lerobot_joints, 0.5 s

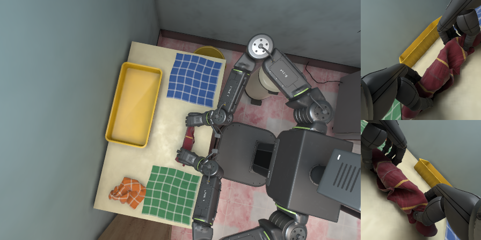R joints 93 43 -112 126 29 -62 88, 487 -73 20, 17 6 -98, 94 30 18, 1, tips 13 27 104, 18 46 105, 4 37 105, -10 38 102, -23 40 92. L joints 102 34 -121 128 31 -69 105, 477 65 25, 18 -3 -98, -97 15 -18, 28, tips 14 -11 105, 18 -51 105, 4 -52 105, -11 -48 102, -23 -47 92. Torso joints 587. Base. Camera 517 -6 995, 2 -7 -100, -97 -26 0
{"right_j1.pos": 92.7, "right_j2.pos": 42.5, "right_j3.pos": -111.8, "right_j4.pos": 126.3, "right_j5.pos": 28.7, "right_j6.pos": -61.6, "right_j7.pos": 88.2, "right_grip.pos": 1, "right_thumb_x.pos": 13.3, "right_thumb_y.pos": 27.5, "right_thumb_z.pos": 103.7, "right_index_x.pos": 17.5, "right_index_y.pos": 45.6, "right_index_z.pos": 104.5, "right_middle_x.pos": 3.8, "right_middle_y.pos": 36.7, "right_middle_z.pos": 105.3, "right_ring_x.pos": -10.4, "right_ring_y.pos": 37.9, "right_ring_z.pos": 101.9, "right_little_x.pos": -23.3, "right_little_y.pos": 39.5, "right_little_z.pos": 91.7, "left_j1.pos": 101.9, "left_j2.pos": 33.9, "left_j3.pos": -120.9, "left_j4.pos": 128.0, "left_j5.pos": 30.9, "left_j6.pos": -69.3, "left_j7.pos": 105.4, "left_grip.pos": 34, "left_thumb_x.pos": 13.5, "left_thumb_y.pos": -11.2, "left_thumb_z.pos": 104.6, "left_index_x.pos": 18.2, "left_index_y.pos": -51.3, "left_index_z.pos": 105.1, "left_middle_x.pos": 3.7, "left_middle_y.pos": -51.6, "left_middle_z.pos": 105.0, "left_ring_x.pos": -10.8, "left_ring_y.pos": -47.9, "left_ring_z.pos": 102.1, "left_little_x.pos": -22.9, "left_little_y.pos": -46.6, "left_little_z.pos": 91.9, "t1.pos": 587.2, "forward.pos": 0.0, "left.pos": 0.0, "turn_left.pos": 0.0}

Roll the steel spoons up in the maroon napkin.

{"right_j1.pos": 92.9, "right_j2.pos": 42.4, "right_j3.pos": -111.8, "right_j4.pos": 126.3, "right_j5.pos": 29.8, "right_j6.pos": -61.6, "right_j7.pos": 87.8, "right_grip.pos": 0, "right_thumb_x.pos": 12.5, "right_thumb_y.pos": 28.5, "right_thumb_z.pos": 102.8, "right_index_x.pos": 17.5, "right_index_y.pos": 44.6, "right_index_z.pos": 104.2, "right_middle_x.pos": 3.8, "right_middle_y.pos": 35.8, "right_middle_z.pos": 104.8, "right_ring_x.pos": -10.4, "right_ring_y.pos": 37.8, "right_ring_z.pos": 101.9, "right_little_x.pos": -23.4, "right_little_y.pos": 39.5, "right_little_z.pos": 91.7, "left_j1.pos": 101.8, "left_j2.pos": 33.8, "left_j3.pos": -120.9, "left_j4.pos": 128.0, "left_j5.pos": 31.5, "left_j6.pos": -69.1, "left_j7.pos": 105.2, "left_grip.pos": 15, "left_thumb_x.pos": 13.5, "left_thumb_y.pos": -28.6, "left_thumb_z.pos": 101.6, "left_index_x.pos": 17.6, "left_index_y.pos": -43.4, "left_index_z.pos": 103.0, "left_middle_x.pos": 3.6, "left_middle_y.pos": -48.1, "left_middle_z.pos": 104.0, "left_ring_x.pos": -10.6, "left_ring_y.pos": -45.7, "left_ring_z.pos": 101.4, "left_little_x.pos": -22.8, "left_little_y.pos": -46.3, "left_little_z.pos": 91.8, "t1.pos": 586.9, "forward.pos": 0.1, "left.pos": 0.0, "turn_left.pos": 0.0}
